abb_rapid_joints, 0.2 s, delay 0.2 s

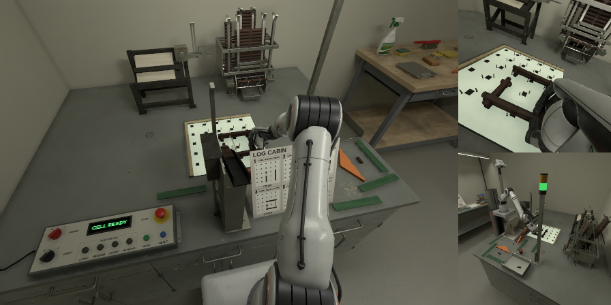R joints 22 51 85 47 34 -71, 738 -133 829, -10 28 -95, 99 1 -10, 1, tips 25 50 154, 26 81 156, 9 64 89, -14 60 79, -31 59 72. Torso joints 575. Base. Head -12 47. Camera 20 139 1642, 67 -14 -73, -21 -98 0
MoveAbsJ [21.8,51.4,84.9,46.7,34.3,-70.8], vmax, fine, tool0;
g_MoveTo 1.4;
Set_thumb [25.0,49.7,153.7];
Set_index [25.8,80.9,156.2];
Set_middle [9.1,63.8,89.5];
Set_ring [-13.9,60.0,79.5];
Set_little [-31.1,59.4,71.9];
Set_torso [575.4];
Set_base [0.0,0.0,0.0];
Set_head [-11.9,47.0];

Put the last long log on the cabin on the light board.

MoveAbsJ [21.7,51.4,85.0,46.8,34.3,-70.8], vmax, fine, tool0;
g_MoveTo 2.5;
Set_thumb [24.9,48.4,154.0];
Set_index [25.8,82.0,156.2];
Set_middle [9.1,63.3,89.6];
Set_ring [-14.1,59.3,79.5];
Set_little [-30.5,59.4,71.8];
Set_base [0.0,0.1,0.0];
Set_head [-11.8,46.9];
